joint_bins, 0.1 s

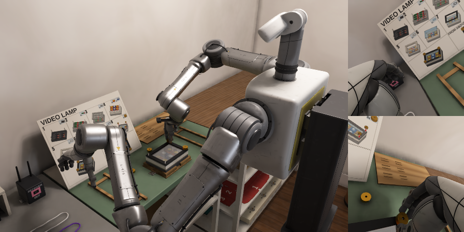R joints 90 29 -99 101 -121 89 -45, 556 -52 77, 1 0 -100, 78 -63 1, 16, tips 16 34 133, 25 67 135, 7 65 134, -11 44 64. L joints 9 46 6 127 42 -93 25, 541 440 162, 0 0 -100, -100 0 0, 104, tips 7 24 126, 25 -126 126, 7 -126 127, -11 -127 123. Torso joints 794. Base. Camera -246 914 830, 56 -70 -45, -78 -63 1

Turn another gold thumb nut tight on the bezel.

125 121 131 107 148 140 154 4 128 128 128 128 128 128 128 128 128 128 128 127 128 128 128 128 128 128 128 255 128 128 128 128 128 128 128 128 128 128 128 128 129 128 128 128
